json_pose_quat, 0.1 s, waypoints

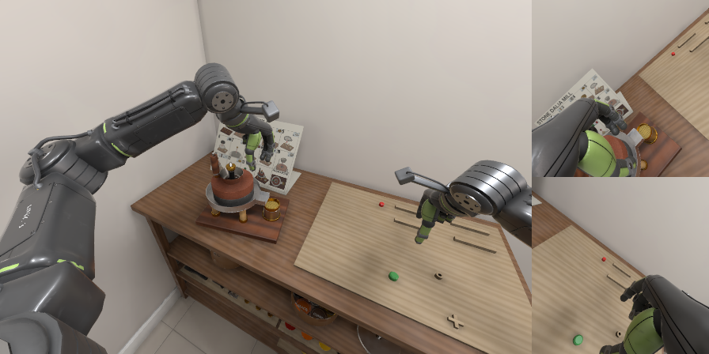R 588 -120 221, 0 0 -100, 100 -4 0, 48, tips 15 4 124, 15 91 126, 6 43 74, -10 41 66, -21 39 59. L 516 280 327, -1 0 -100, -100 10 1, 40, tips 15 -19 125, 24 -74 125, 6 -74 125, -10 -40 66, -22 -39 59. Base. Head 28 36. Camera 102 42 620, 72 38 -58, 47 -89 0
{"right": {"position": [0.588, -0.120, 0.221], "rotation": [0.000, -0.722, -0.691, -0.002], "gripper": 0.048, "thumb": [0.015, 0.004, 0.124], "index": [0.015, 0.091, 0.126], "middle": [0.006, 0.043, 0.074], "ring": [-0.010, 0.041, 0.066], "little": [-0.021, 0.039, 0.059]}, "left": {"position": [0.516, 0.280, 0.327], "rotation": [0.001, 0.672, -0.741, -0.004], "gripper": 0.040, "thumb": [0.015, -0.019, 0.125], "index": [0.024, -0.074, 0.125], "middle": [0.006, -0.074, 0.125], "ring": [-0.010, -0.040, 0.066], "little": [-0.022, -0.039, 0.059]}, "base": [0.000, 0.000, 0.000], "head": [0.484, 0.621]}

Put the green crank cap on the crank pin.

{"right": {"position": [0.585, -0.122, 0.155], "rotation": [0.000, -0.723, -0.691, -0.001], "gripper": 0.038, "thumb": [0.015, 0.011, 0.124], "index": [0.015, 0.084, 0.125], "middle": [0.006, 0.043, 0.075], "ring": [-0.010, 0.040, 0.065], "little": [-0.021, 0.039, 0.058]}, "left": {"rotation": [0.000, 0.671, -0.741, -0.003], "thumb": [0.015, -0.019, 0.124], "index": [0.023, -0.075, 0.125], "little": [-0.021, -0.039, 0.059]}}
